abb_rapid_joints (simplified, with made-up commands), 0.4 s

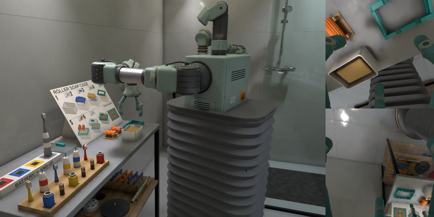R joints 114 76 -79 133 -117 143 97, 290 -349 272, 0 0 -100, 0 100 0, 142, tips 0 -82 147, 71 41 147, -71 41 147. L joints 91 19 -92 95 -123 107 -26, 492 40 110, -1 0 -100, 36 -93 0, 110, tips 0 64 147, 55 -31 147, -54 -32 147. Torso joints 342. Base. Camera -430 970 475, 59 -77 -26, -79 -61 0
T_ROB_R: MoveAbsJ [114.5,75.6,-79.1,132.8,-116.8,142.8,97.0], v10, fine, tool0;
T_ROB_R: g_MoveTo 142.1;
T_ROB_R: Set_thumb [0.0,-81.8,146.7];
T_ROB_R: Set_index [70.7,40.8,146.7];
T_ROB_R: Set_middle [-70.7,40.8,146.7];
T_ROB_L: MoveAbsJ [91.4,18.8,-91.7,95.5,-122.7,107.3,-26.4], v10, fine, tool0;
T_ROB_L: g_MoveTo 110.4;
T_ROB_L: Set_thumb [0.0,63.6,146.8];
T_ROB_L: Set_index [54.9,-31.2,146.8];
T_ROB_L: Set_middle [-54.3,-31.7,146.8];
Set_torso [341.8];
Set_base [0.0,0.0,0.0];

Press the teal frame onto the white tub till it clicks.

T_ROB_R: MoveAbsJ [114.5,75.5,-78.9,132.9,-116.6,142.8,97.3], v10, fine, tool0;
T_ROB_L: MoveAbsJ [87.9,6.5,-94.1,74.1,-122.8,102.2,-35.2], v300, fine, tool0;
T_ROB_L: g_MoveTo 112.6;
T_ROB_L: Set_thumb [0.0,64.4,146.7];
T_ROB_L: Set_index [56.2,-31.8,146.5];
T_ROB_L: Set_middle [-55.5,-32.6,146.6];
Set_base [0.0,0.1,0.0];
